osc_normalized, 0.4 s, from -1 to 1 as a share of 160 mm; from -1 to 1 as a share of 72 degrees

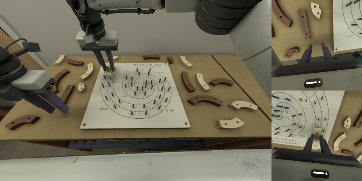R 505 116 76, 16 0 -99, 3 100 0, 28. L 302 284 54, -5 0 -100, -4 -100 0, 43. Base. Head -2 53. Camera 144 -3 367, 60 -2 -80, -4 -100 0

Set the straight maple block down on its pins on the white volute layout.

[0.008, 0.000, -0.044, -0.003, 0.000, 0.000, 0.75, 0.183, 0.065, 0.026, -0.001, -0.011, 0.000, 0.33, 0.000, 0.000, 0.000, 0.000, 0.000]
